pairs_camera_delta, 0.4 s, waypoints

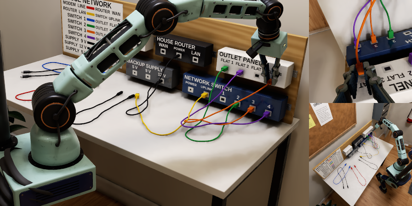R 388 -84 1464, 21 68 70, -81 -28 52, 15. Base. Camera 1492, 4 -91 -41

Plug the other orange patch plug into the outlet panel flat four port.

position x=+9 y=-4 z=+11 rotation rx=+0.2 ry=+0.2 rz=-0.2 grip=-14 | base forward=+0 left=+0 turn_left=+0.0
